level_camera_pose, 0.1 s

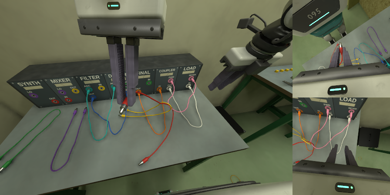R 292 256 320, -4 96 29, 99 0 14, 30. L -45 158 154, -5 96 -29, -97 3 26, 13. Base. Head -8 45. Camera 471, 0 71 71, 100 0 0
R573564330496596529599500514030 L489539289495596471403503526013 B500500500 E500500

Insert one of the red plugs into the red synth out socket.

L484526287505595469400505497000
